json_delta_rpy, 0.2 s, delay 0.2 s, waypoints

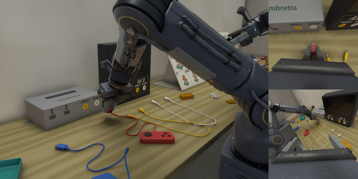R 343 -99 270, 29 86 -42, 85 -44 -30, 110. L 545 306 47, 49 -1 -87, -2 -100 0, 18. Camera -126 736 365, 74 -61 -29, -63 -77 1

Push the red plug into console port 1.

{"right": {"position": {"x": 0.5, "y": 0.1, "z": -0.6}, "rotation": {"roll": 0.0, "pitch": -0.1, "yaw": 0.0}}, "left": {"position": {"x": 0.0, "y": 51.0, "z": 8.2}, "rotation": {"roll": 0.3, "pitch": -0.9, "yaw": -0.8}, "grip": 0.00}}
